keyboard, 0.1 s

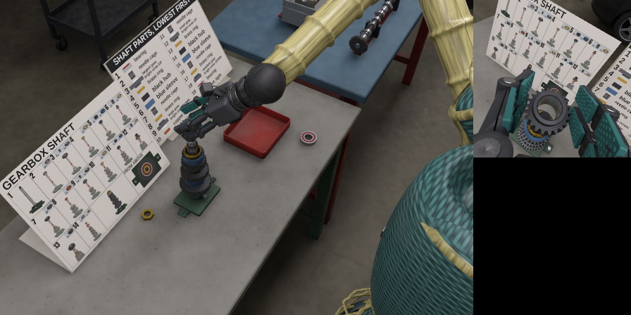R -113 914 864, -76 64 12, 16 0 99, 55. Base. Camera 1223, 0 77 64, 100 0 0

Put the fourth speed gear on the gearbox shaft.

> f8 w1 x14
